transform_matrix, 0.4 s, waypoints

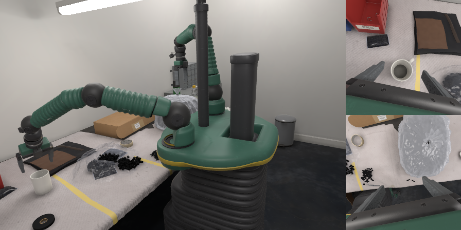R 366 -439 1143, 0 0 -100, 0 -100 0, 110. L 704 426 903, 45 -13 -88, -27 -96 0, 110. Base. Camera -339 907 1424, 48 -82 -32, -87 -49 -6
right matrix: 1.000 0.000 -0.002 0.366 0.000 -1.000 0.001 -0.439 -0.002 -0.001 -1.000 1.143; gripper: 0.110
left matrix: 0.850 -0.269 0.453 0.704 -0.238 -0.963 -0.126 0.426 0.470 0.000 -0.882 0.903; gripper: 0.110
base: 0.000 0.000 0.000

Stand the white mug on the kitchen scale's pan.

right matrix: 1.000 0.000 -0.002 0.366 0.000 -1.000 0.002 -0.439 -0.002 -0.002 -1.000 1.143
left matrix: 0.820 -0.270 0.505 0.722 -0.231 -0.963 -0.140 0.421 0.524 -0.002 -0.852 0.817
